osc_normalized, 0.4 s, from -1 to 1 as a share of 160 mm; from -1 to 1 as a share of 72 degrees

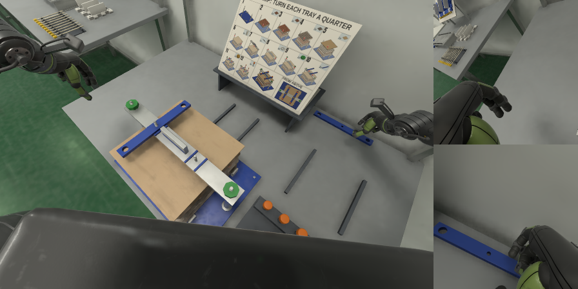R 547 -509 792, 15 23 -96, 82 -58 -1, 26, tips 17 18 106, 16 76 108, 6 44 74, -10 40 66, -21 39 60. L 456 436 992, 0 0 -100, -94 -34 0, 51, tips 15 -14 124, 24 -80 125, 6 -80 125, -10 -40 66, -21 -39 60. Base. Camera 89 7 1351, 50 5 -86, 10 -99 0

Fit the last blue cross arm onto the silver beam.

[0.158, -0.114, -0.251, 0.044, -0.027, 0.001, 0.45, 0.000, 0.000, 0.000, 0.000, 0.000, 0.000, 0.000, 0.000, 0.000, 0.000, 0.000, 0.000, 0.000, 0.000, 0.000, 0.001, -0.001, 0.000, 0.000, 0.000, 0.000, -0.06, 0.000, 0.000, 0.000, 0.000, 0.000, 0.000, 0.000, 0.000, 0.000, 0.000, 0.000, 0.000, 0.000, 0.000, 0.000, 0.000, 0.000, 0.000]
